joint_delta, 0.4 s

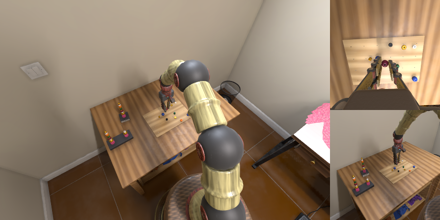R joints -4 37 31 70 0 41 -18, 698 48 85, 0 0 -100, 37 -93 0, 21. Torso joints 256. Base. Camera 52 178 977, 57 -11 -81, -18 -98 0

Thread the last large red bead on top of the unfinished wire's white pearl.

R427430504553504517570491 B500500500
